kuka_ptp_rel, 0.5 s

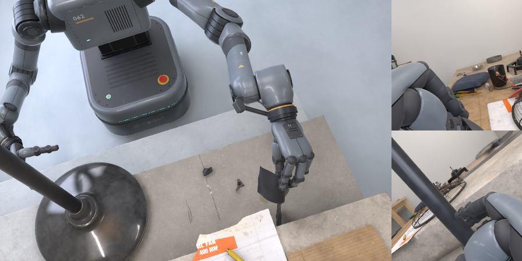R joints -8 30 18 129 77 -47 49, 542 -269 221, 35 92 -18, 94 -34 9, 96, tips 17 -13 122, 29 106 124, 6 107 125, -18 107 121. L joints 78 45 -29 50 52 -47 30, 862 326 429, 57 -28 -77, -82 -24 -52, 0, tips 17 -39 124, 24 -50 125, 6 -47 124, -14 -43 56. Torso joints 152. Camera 1102 163 1302, -44 1 -90, 27 95 -12

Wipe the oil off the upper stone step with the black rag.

; hold
